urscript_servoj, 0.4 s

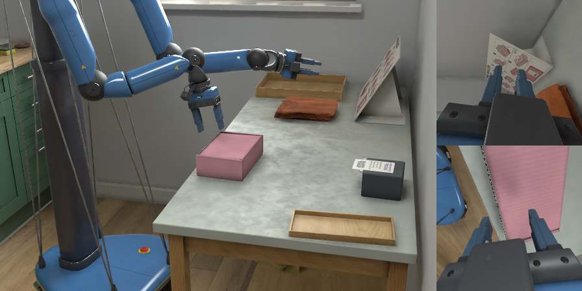R joints -37 9 98 -7 -96 -60, 458 32 889, 23 2 -97, 97 9 23, 62. L joints 12 13 83 -53 -30 -36, 687 432 1007, 79 57 -21, -17 -12 -98, 25. Torso joints 736. Base. Camera 1264 -1583 1530, -41 84 -37, 90 43 -3
servoj([-0.6384, 0.1564, 1.7154, -0.1180, -1.6738, -1.0503]) # right
rq_move(87) # right
servoj([0.2023, 0.2327, 1.4486, -0.9233, -0.5316, -0.6298]) # left
rq_move(187) # left
set_torso([0.736])
set_base([0.000, 0.000, 0.0000])

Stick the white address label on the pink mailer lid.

servoj([-0.6367, 0.1579, 1.7123, -0.1173, -1.6726, -1.0517]) # right
servoj([0.2007, 0.2358, 1.4423, -0.9296, -0.5322, -0.6241]) # left
set_base([0.001, 0.001, -0.0186])
